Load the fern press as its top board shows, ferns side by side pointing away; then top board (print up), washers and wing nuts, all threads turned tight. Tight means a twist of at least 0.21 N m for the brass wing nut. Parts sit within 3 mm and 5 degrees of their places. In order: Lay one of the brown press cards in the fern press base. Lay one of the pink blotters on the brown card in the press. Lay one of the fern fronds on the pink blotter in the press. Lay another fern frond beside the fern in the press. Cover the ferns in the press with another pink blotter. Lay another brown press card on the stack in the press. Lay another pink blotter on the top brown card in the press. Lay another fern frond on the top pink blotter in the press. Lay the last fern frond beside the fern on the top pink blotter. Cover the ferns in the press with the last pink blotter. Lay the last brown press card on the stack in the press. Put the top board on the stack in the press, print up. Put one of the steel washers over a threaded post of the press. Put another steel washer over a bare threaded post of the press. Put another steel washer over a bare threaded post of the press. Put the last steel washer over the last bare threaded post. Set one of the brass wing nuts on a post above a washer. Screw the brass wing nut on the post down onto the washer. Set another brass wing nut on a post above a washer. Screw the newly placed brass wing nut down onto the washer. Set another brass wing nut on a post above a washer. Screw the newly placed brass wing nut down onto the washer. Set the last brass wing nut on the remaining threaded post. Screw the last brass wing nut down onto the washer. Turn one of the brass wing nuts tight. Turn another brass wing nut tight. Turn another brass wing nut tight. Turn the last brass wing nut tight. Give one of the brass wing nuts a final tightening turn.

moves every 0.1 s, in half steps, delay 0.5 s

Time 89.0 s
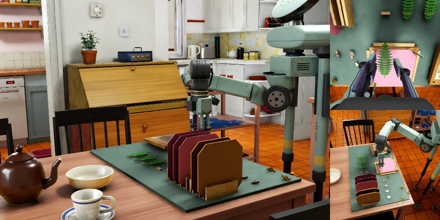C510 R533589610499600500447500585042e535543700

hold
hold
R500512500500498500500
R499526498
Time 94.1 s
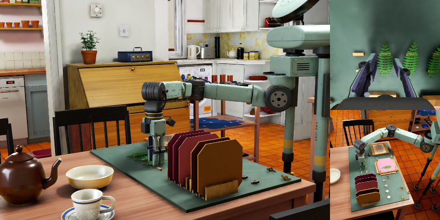C510 R490608603500600500447500585042e530554683

R590462554
R600472559e529474583
R601480561e536460580
R604488561
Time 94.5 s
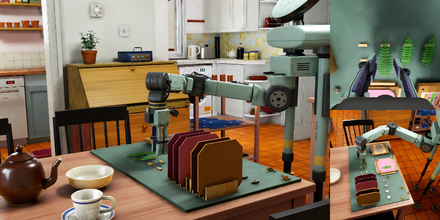C510 R494598605499600500447500585042e531550686

R604496561
R587510551
R566520539
R543532526
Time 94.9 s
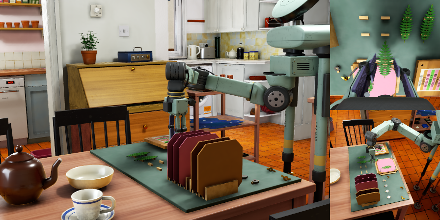C510 R512590616499600500447500585042e535545701

R525536514
R512526506
hold
hold
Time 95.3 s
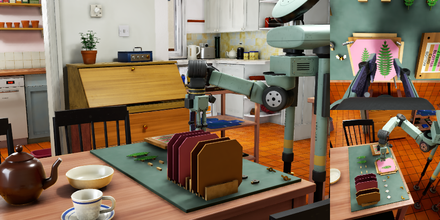C510 R531590628499600500448500585042e542541716

hold
R499514498
R500526500
R502528499
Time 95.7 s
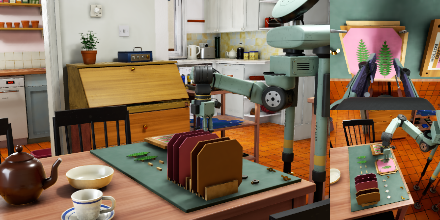C510 R535596630499600500448500585042e544544720

R500522500
R500516500
R500512500502500499509
R500506500
R500502500500500500500
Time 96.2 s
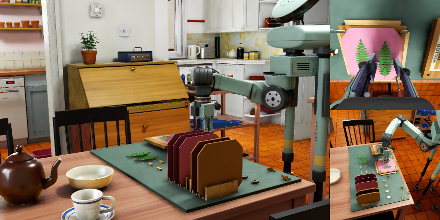C510 R535598630500600500447500585042e544545720

hold
hold
hold
R500484500
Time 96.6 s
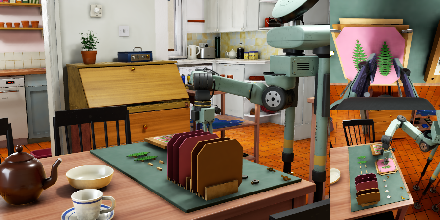C510 R536602630500600500447500585042e543547720

R499468498
R499460496
R499462491
R495462482
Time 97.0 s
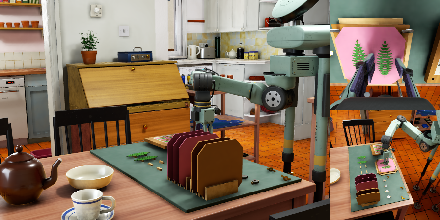C510 R536602630500600500448500585051e543547720

R493458469500500500495
R488448445
R482436422500500500490
R477426404
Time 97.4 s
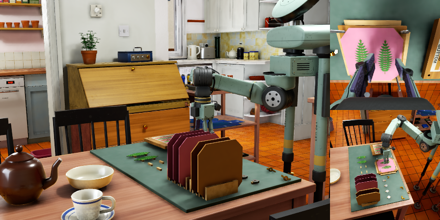C510 R535597630500600500447500585051e544544720

R477426401500500500496
R477434401
R475442398498500501494
R473452392
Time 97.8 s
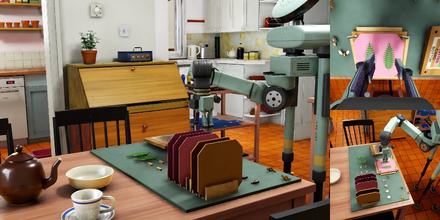C510 R534589624500600500448500585047e541539713

R472462387498500501493
R473476385
R469484380500500503493
R470490377
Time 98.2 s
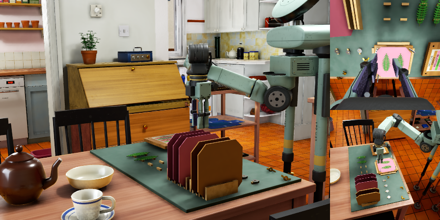C510 R529574604501600500448500585037e537531692

R471494386
R481498428
R491500470
R496502498
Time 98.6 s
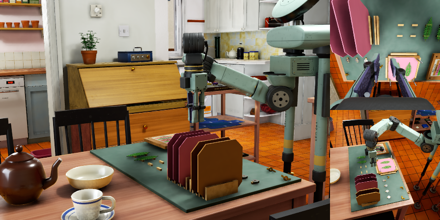C510 R524565581501600500448500585027e536527668

hold
hold
hold
R498516501
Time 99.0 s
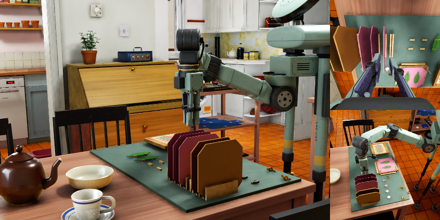C510 R520564560501600501448500585022e542528643

R498530501503500500500
R498540501
R500538500503498500500
R500526500
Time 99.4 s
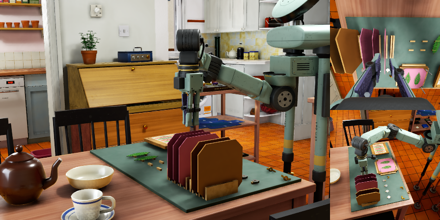C510 R519564559500600500448500585022e542528643

R500510500501500502500
hold
R500498500500500500478
hold
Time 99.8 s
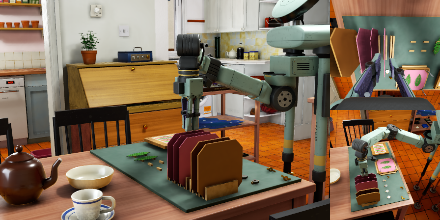C510 R519568559500600501448499585022e541530643

hold
hold
hold
hold
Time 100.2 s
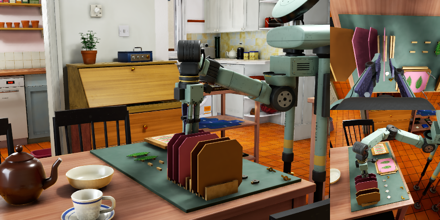C510 R519572559499600502447497585022e540531644

hold
hold
hold
hold
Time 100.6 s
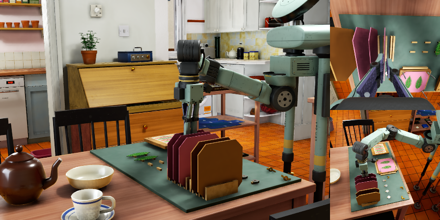C510 R519572559499600502447498585002e540531644

R508486504
R517474510
R543468526
R568474541
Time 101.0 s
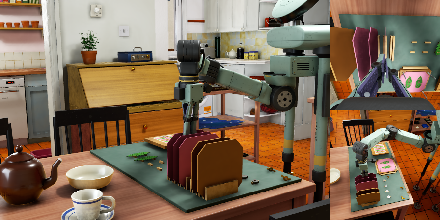C510 R519572559499600502447498585001e540531644

R592478558e494470568
R609482568e497468576
R615484570
R612486573499500496500
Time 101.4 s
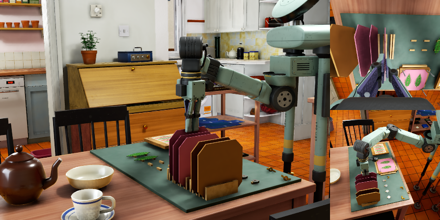C510 R521568561499600502447498585001e540530645

R584494578491500491500
R545504585480500485500
R501516592467500474500
R470522597457500469500
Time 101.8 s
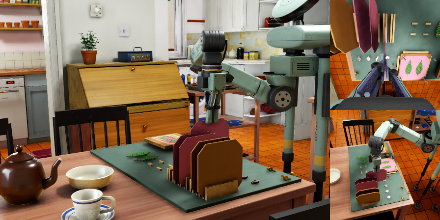C510 R540564572498600501447498585001e539524658

R452526599450500467500
R450524599450500467500
R451526601450500467500
R451526601451500468500e563664614
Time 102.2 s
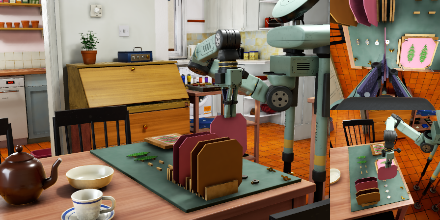C510 R554563589504600492447509584001e538524676

R451526601449500470500e575658589
R451524601449500470500e578646562
R451524601451500468500
R454522591456498472500
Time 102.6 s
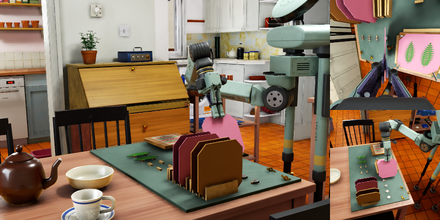C510 R545568608526588459454548574001e537552710

R471516560470498482500
R489508522
hold
hold
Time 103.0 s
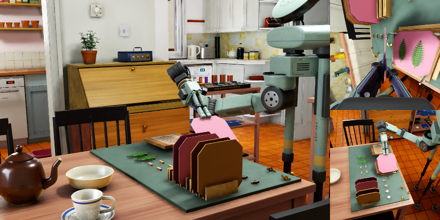C510 R535573629542560431469580551001e552585730

R499500498
hold
R499498498
hold
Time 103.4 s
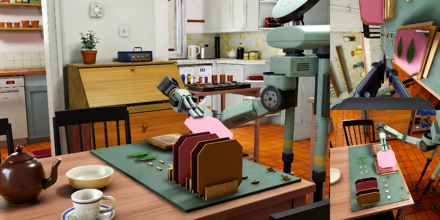C510 R530576639548541422478591535001e561601732

R499500498
hold
hold
R500516500
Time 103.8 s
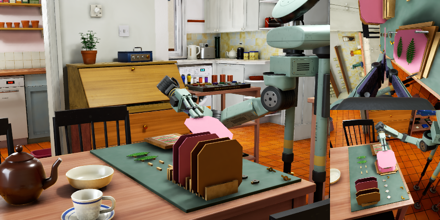C510 R530576639548542423477591536001e561600732

R500532500
R502540499
R502536499
R500532497
R499528498
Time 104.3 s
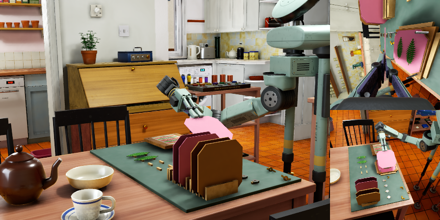C510 R530576639548542423477591536001e560600732

R500526500
R500524500500500500510e510506503
R501514502502500499503e507502503
R500504503500500500510e502498503
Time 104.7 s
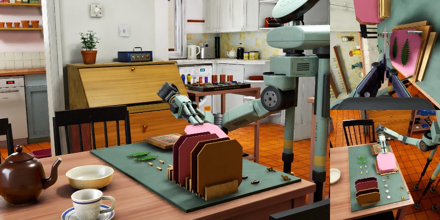C510 R530584639548542423478591535001e563605731

Re500498500
R497502502
R495514506
R492528510
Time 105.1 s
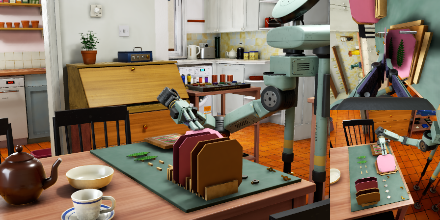C510 R530589638548542423478591535001e565608730

R494534512
R494534512
R494530509
R496524505
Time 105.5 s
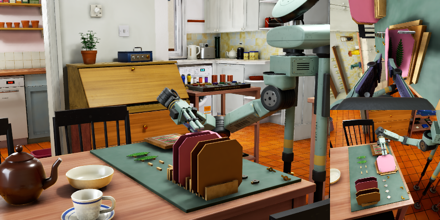C510 R530589639548542423478591535016e565608731

R498522504503500500500
R498520504
R496514508
R494506512
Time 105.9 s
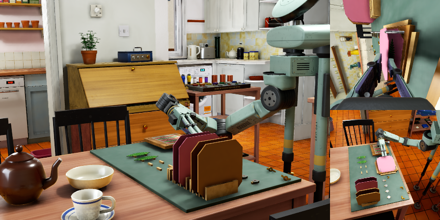C510 R529596641548542423478591535016e568611730

R490502514
R490502514
hold
hold
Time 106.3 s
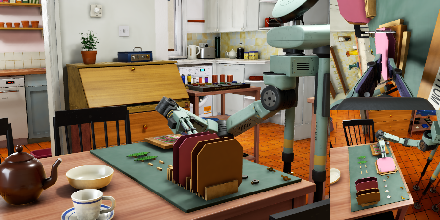C510 R528600642548542423478591536016e569613730

hold
R500500500
hold
R501500502
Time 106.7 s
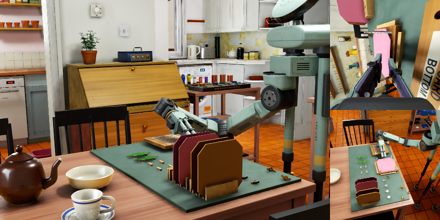C510 R526601645548542423478591536016e569613730

hold
R501500502
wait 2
R500470490
R501440477501500502500
R505426455508500504500
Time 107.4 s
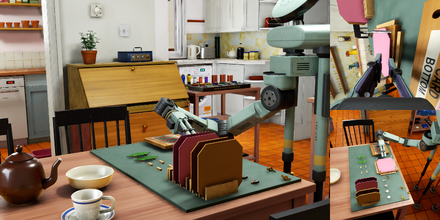C510 R526601645548543423478591536016e570613730

R508432431514500510500e442434494
R508440407522500514500
R508444389527500518500
R509448381530502518500
R510448378530502518503
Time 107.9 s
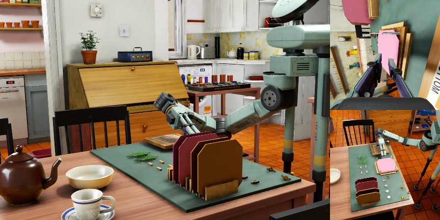C510 R527593642548544424477590537016e567610731

R509448381530500518500
R508450379528500519500
R509456377529502521500
R509464377529502521500e462376373
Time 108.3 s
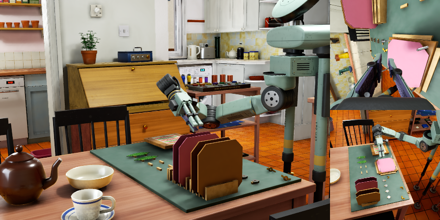C510 R528581623543561433468580551016e552593726

R508474375531502520500
R508480369531502520500
R508490369531502520500
R508494369532500521503
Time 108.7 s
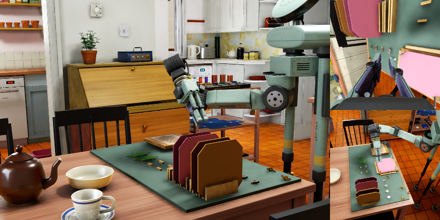C510 R530571598533579448458562567019e536569708

R507496371532500521500
R506496373529502521500
R507498385525502519500
R504498402524502517500
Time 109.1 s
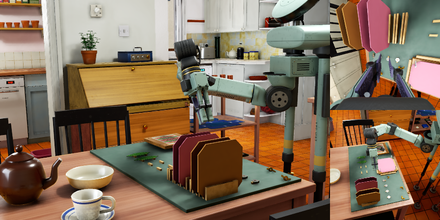C510 R533565572522592467451539578019e531546680

R502498420520500515500
R502500447512500511500
hold
R494502499
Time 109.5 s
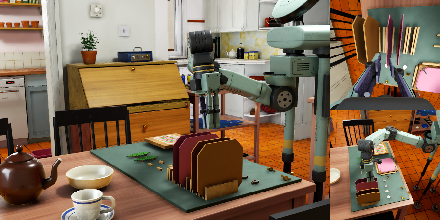C510 R535564547509599488448515584022e540533643

hold
R500502500
R500514500
R499530498
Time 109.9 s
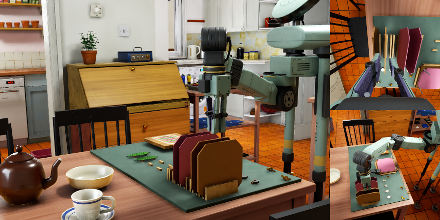C510 R536564532501600500447500585022e558530616

R499540498503500500500
R499538498
R502526499
hold
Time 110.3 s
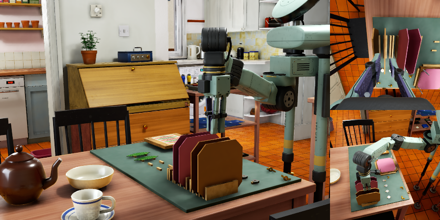C510 R536564533500600500447500585022e558530616

hold
R500500500500500500478
hold
hold
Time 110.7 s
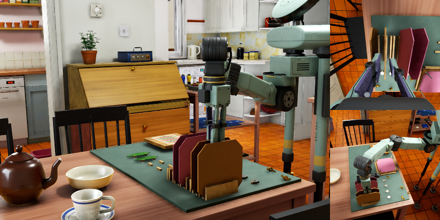C510 R536571532500600501447499585022e556533616

hold
hold
hold
hold
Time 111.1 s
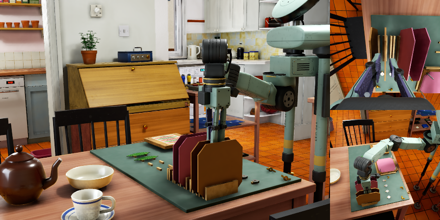C510 R536572532500600501447499585019e555534617

hold
hold
hold
R507486503
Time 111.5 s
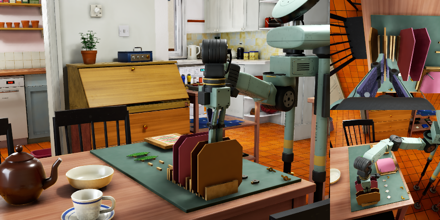C510 R536572532500600501447499585003e555534617

R516472508
R538466522
R561468538
R584472553
R600472562
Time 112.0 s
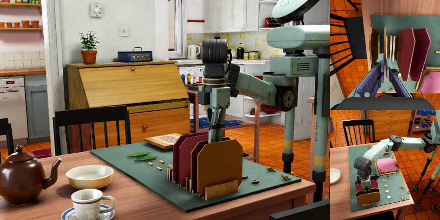C510 R536572532500600501447499585003e555534617

R610474567
R610474569
R590480576497502495500
R559490581490502490500
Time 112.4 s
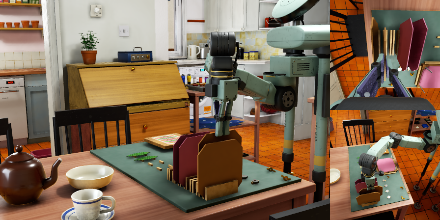C510 R543566536499600501447499585003e553530622

R511504592480500482500
R470516604471500479500
R444524612466500475500
R440526613463500475500
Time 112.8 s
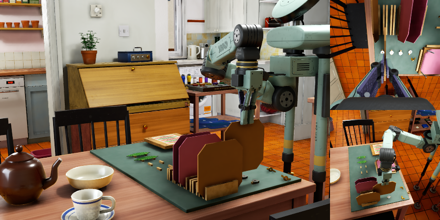C510 R564561550498600500447499585003e547525635

R440524613463498475500
R438524614463500475500
R438524614463500475500
R440524613462500478500
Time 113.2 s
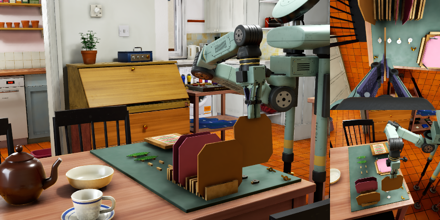C510 R568561568507599487448515584003e537529657

R442524612462498478500
R438524614464500476500
R437524612464500476500e579626574
R439524611464498476500e578608555
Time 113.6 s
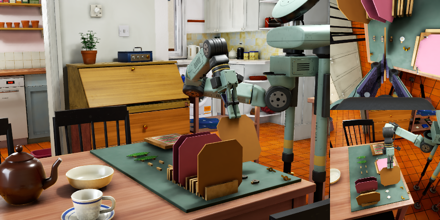C510 R556566591524589462453545576003e532553693

R440524613462498478500
R443524606465500478500
R462516568478500486500
R483508529
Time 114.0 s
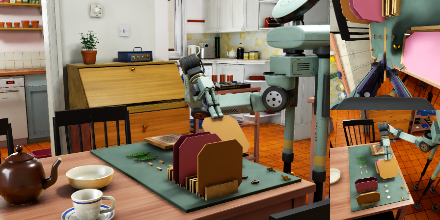C510 R544570613537571440463571560003e543583718

hold
hold
hold
R500514500
